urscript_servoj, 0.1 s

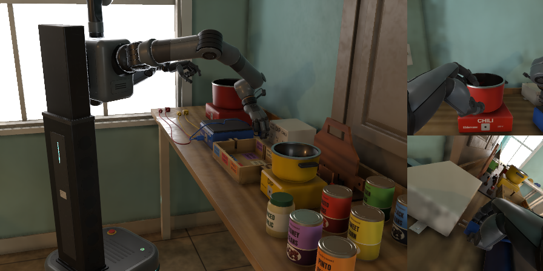R joints 82 91 -112 86 -107 79 -39, 449 -570 42, 11 -11 -99, -53 -85 3, 19, tips 17 28 123, 25 63 124, 6 62 124, -14 43 56. L joints 27 22 -45 124 12 -48 63, 507 -132 228, 15 -75 -65, -86 23 -46, 24, tips 16 -18 124, 26 -74 125, 6 -43 75, -13 -40 66. Torso joints 635. Base. Camera -988 -1452 574, 73 61 -31, 65 -76 1
servoj([1.4323, 1.5893, -1.9522, 1.4951, -1.8646, 1.3810, -0.6846]) # right
rq_move(205) # right
set_thumb([0.017, 0.028, 0.123]) # right
set_index([0.025, 0.063, 0.124]) # right
set_middle([0.006, 0.062, 0.124]) # right
set_ring([-0.014, 0.043, 0.056]) # right
servoj([0.4663, 0.3790, -0.7906, 2.1575, 0.2177, -0.8382, 1.1078]) # left
rq_move(192) # left
set_thumb([0.016, -0.018, 0.124]) # left
set_index([0.026, -0.074, 0.125]) # left
set_middle([0.006, -0.043, 0.075]) # left
set_ring([-0.013, -0.040, 0.066]) # left
set_torso([0.635])
set_base([0.000, 0.000, 0.0000])

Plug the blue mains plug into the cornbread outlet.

servoj([1.4309, 1.5855, -1.9515, 1.4883, -1.8642, 1.3786, -0.6862]) # right
rq_move(244) # right
set_thumb([0.024, 0.075, 0.098]) # right
set_index([0.023, 0.038, 0.113]) # right
set_middle([0.006, 0.037, 0.110]) # right
set_ring([-0.013, 0.043, 0.056]) # right
servoj([0.4669, 0.3788, -0.7907, 2.1566, 0.2180, -0.8381, 1.1078]) # left
rq_move(191) # left
set_thumb([0.016, -0.018, 0.123]) # left
set_ring([-0.013, -0.040, 0.067]) # left
set_base([0.000, 0.000, -0.0003])
